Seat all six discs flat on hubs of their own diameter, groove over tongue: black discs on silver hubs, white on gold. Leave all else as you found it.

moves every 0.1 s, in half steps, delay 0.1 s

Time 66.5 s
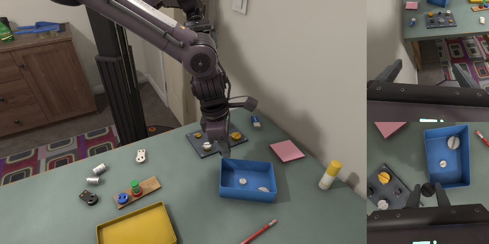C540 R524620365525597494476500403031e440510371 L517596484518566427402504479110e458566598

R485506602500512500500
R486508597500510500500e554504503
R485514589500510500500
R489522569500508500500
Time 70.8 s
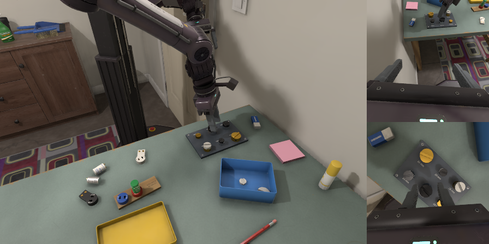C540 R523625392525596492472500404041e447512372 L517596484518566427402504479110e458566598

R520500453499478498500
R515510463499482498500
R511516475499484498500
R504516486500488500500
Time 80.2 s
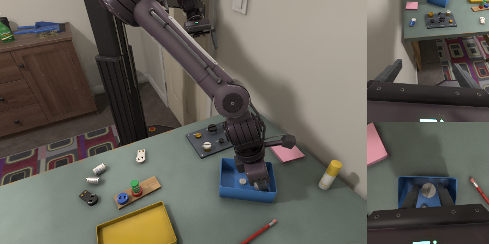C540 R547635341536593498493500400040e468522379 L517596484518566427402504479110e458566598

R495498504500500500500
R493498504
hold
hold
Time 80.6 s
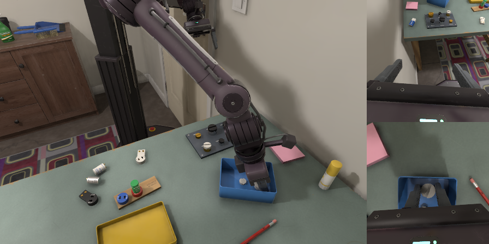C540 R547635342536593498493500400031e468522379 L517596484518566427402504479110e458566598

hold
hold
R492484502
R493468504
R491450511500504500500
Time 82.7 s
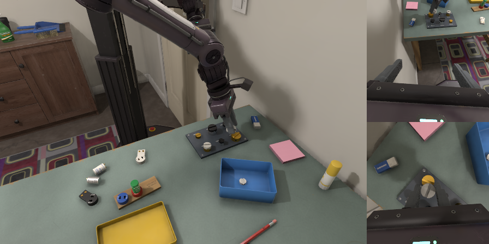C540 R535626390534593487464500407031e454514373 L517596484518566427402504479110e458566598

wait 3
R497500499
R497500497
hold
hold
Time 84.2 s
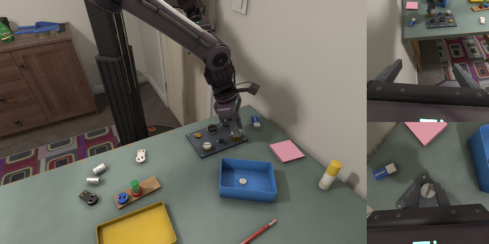C540 R540629388534593487464500407031e459514374 L517596484518566427402504479110e458566598

hold
hold
R497502499
R496504499
R496506501
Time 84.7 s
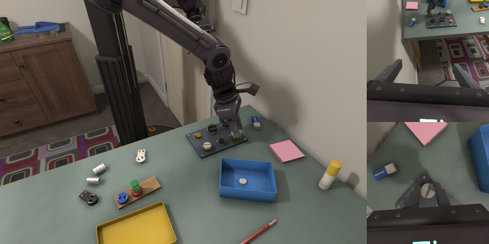C540 R540629388534593487464500407031e459514374 L517596484518566427402504479110e458566598

R496506501
R496504499
R497504499
hold
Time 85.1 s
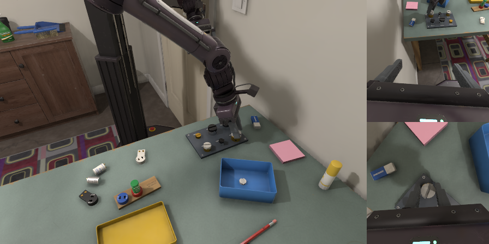C540 R540630388534593487464500407031e459515374 L517596484518566427402504479110e458566598

R499502498
R497504499
R497506499
R497512499
R497516499
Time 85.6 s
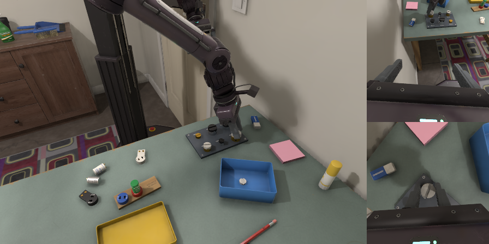C540 R540630388534593487464500407031e460515375 L517596484518566427402504479110e458566598

R497516499
hold
R496510499
R496506499
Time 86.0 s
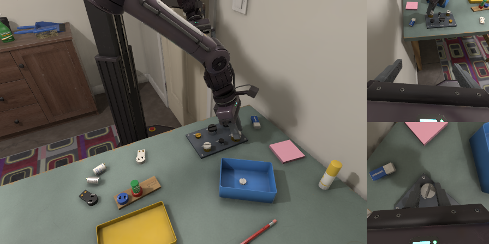C540 R540631388534593487464500407031e460515375 L517596484518566427402504479110e458566598

R496504499
hold
hold
R496500501
hold
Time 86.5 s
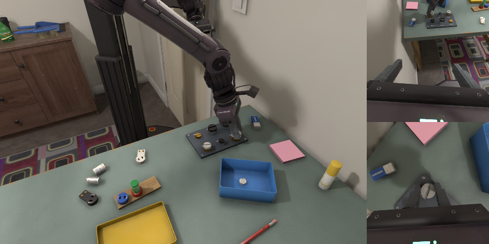C540 R540631388534593487464500407031e460515375 L517596484518566427402504478110e458566598

hold
hold
R497500503500500500510
hold
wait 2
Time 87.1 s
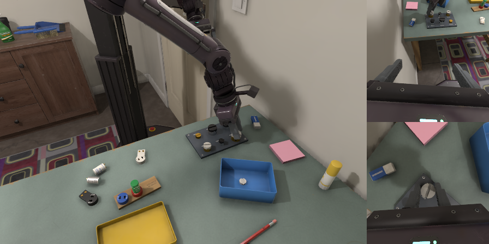C540 R540631388534593487464500407031e460515375 L517596483518566427402504479110e458566598

R496500501
hold
R497494497
R497480497
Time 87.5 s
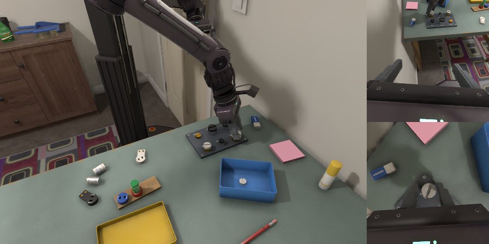C540 R540630388534593487464500407041e459515374 L517596484518566427402504479110e458566598

R493468485
R488464458
R486468431501498502486
R485482415501496502500
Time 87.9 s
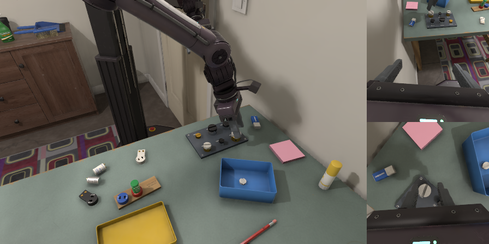C540 R539623382534593487464500407041e453512372 L517596484518566427402504479110e458566598

R484494406500496500500
R481500403501496502500
R483500409501496502500
R483500417500496500500
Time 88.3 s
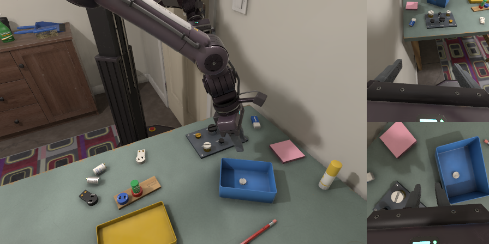C540 R536622361533594489467500406027e448511372 L517596483518566427402504479110e458566598

R485500429e538504506
R488500449498498501500
R494496468
R494500487
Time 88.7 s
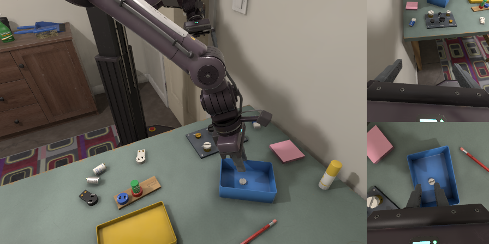C540 R534622346533594489469500405027e448511372 L517596483518566427402504479110e458566598

hold
hold
hold
hold
R495498504
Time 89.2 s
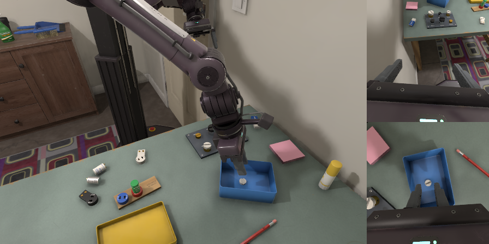C540 R533622345533594489469500405027e448511372 L517596483518566427402504479110e458566598

hold
hold
hold
R501514502
R504530499
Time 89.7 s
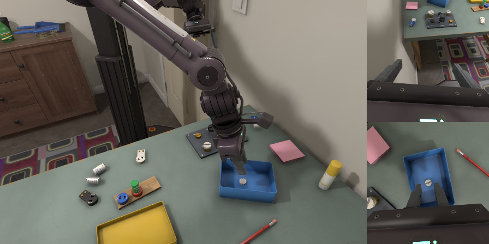C540 R533622346533594489469500405027e449511372 L517596484518566427402504479110e458566598

R506540498
R508542498500500500500
R504538501
R501530502
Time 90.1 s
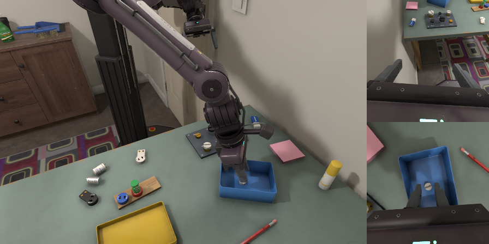C540 R536631345533594489469500405027e456516374 L517596483518566427402504479110e458566598

R496520501
R496512501
R494506502
hold
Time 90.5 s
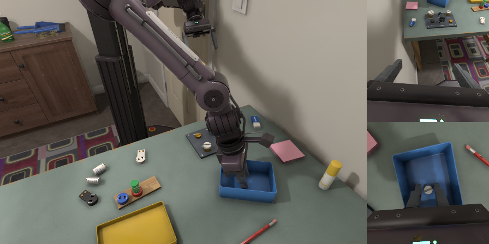C540 R536636345533594489469500405027e457518374 L517596484518566427402504479110e458566598

hold
R496498501500500500473
hold
hold
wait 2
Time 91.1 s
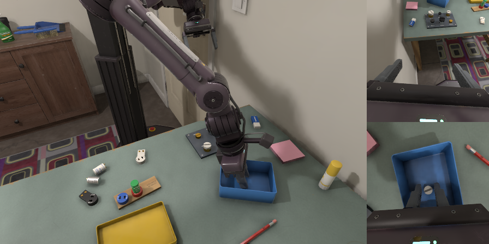C540 R536636345533594490469500405019e457518374 L517596484518566427402504479110e458566598

hold
hold
hold
R494482502
R493464504500498500500
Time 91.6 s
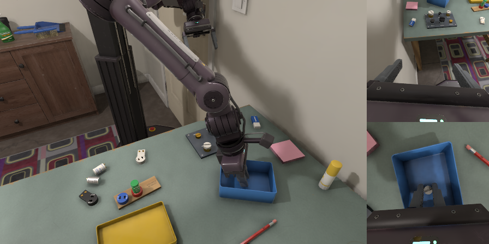C540 R536634345533594489469500405018e457517374 L517596483518566427402504479110e458566598

R487444517500494500500
R476436535500490500500
R461452559500484500500
R448476580501482502500
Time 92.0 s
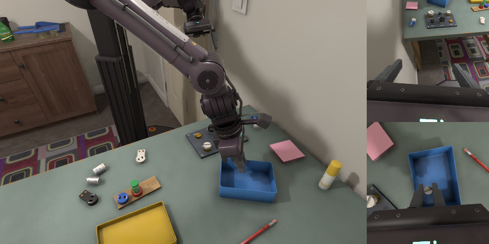C540 R532622352534594492477500403018e445511371 L517596483518566427402504479110e458566598

R443492590501480502500
R442500593500480500500
R442502593500480500500
R441502591501480502500
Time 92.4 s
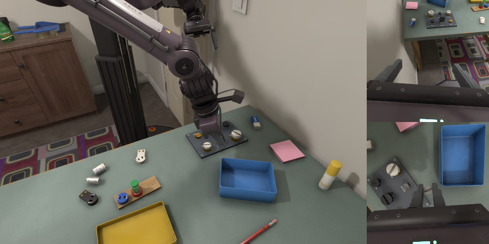C540 R520621373534594497492500400018e432510371 L517596484518566427402504479110e458566598

R445508588503480501500
R450516579502482499500
R459528562500484500500
R472536543500488500500
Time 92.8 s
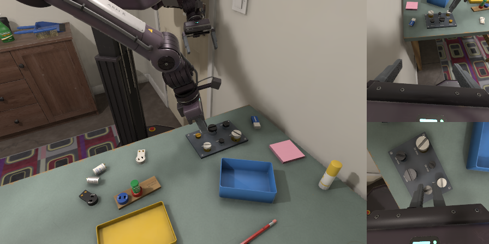C540 R509624389534594502505500400018e426510372 L517596484518566427402504479110e458566598

R485536524502492499500
R490528509500494500500
R495514504
hold
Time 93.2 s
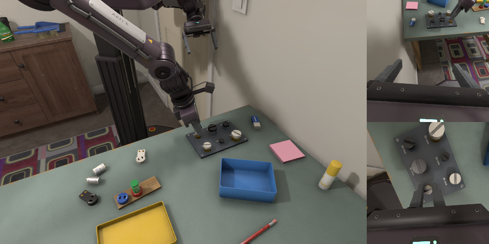C540 R508630393534594503510500401018e430511372 L517597483518566427402504479110e458566598

hold
R496504501
R496508501501500497500
R496510501
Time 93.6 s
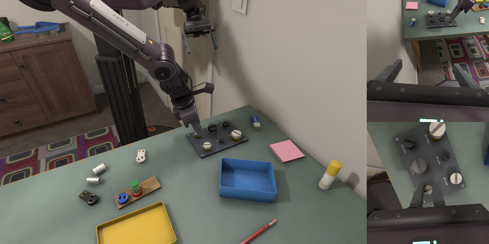C540 R508631393535594504510500400018e430512372 L517596484518566427402504479110e458566598

R496508501
R496506501
hold
R497504499
